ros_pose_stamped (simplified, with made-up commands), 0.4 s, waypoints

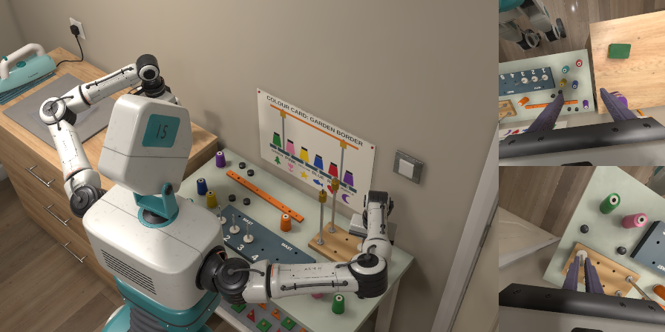R 485 -406 88, 0 0 -100, -21 98 0, 13. L 442 310 326, 9 -1 -100, 14 99 0, 90. Base. Camera -547 -761 1554, 57 43 -70, 56 -83 -6
right_pose: {position: {x: 0.4846, y: -0.4064, z: 0.0883}, orientation: {x: 0.108, y: -0.994, z: 0.000, w: 0.001}}
right_gripper: {position: 0.0134}
left_pose: {position: {x: 0.4421, y: 0.3097, z: 0.3256}, orientation: {x: 0.069, y: 0.997, z: -0.003, w: 0.043}}
left_gripper: {position: 0.0900}
base: {forward: 0.0000, left: 0.0000, turn_left: 0.000}

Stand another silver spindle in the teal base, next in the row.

right_pose: {position: {x: 0.4846, y: -0.4065, z: 0.0922}, orientation: {x: 0.107, y: -0.994, z: 0.000, w: 0.000}}
right_gripper: {position: 0.0000}
